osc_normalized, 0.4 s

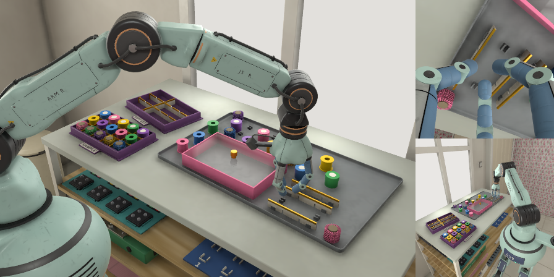R -470 -470 79, 1 0 -100, 6 -100 0, 22, tips 0 -18 146, 16 10 147, -17 10 147. Base. Camera -910 295 737, 57 -63 -52, -75 -66 -2

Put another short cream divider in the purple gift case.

[-0.146, 0.043, -0.128, 0.000, -0.009, -0.082, 0.69, 0.000, 0.000, 0.000, 0.000, 0.000, 0.000, 0.000, 0.000, 0.000, 0.000, 0.000, 0.000]
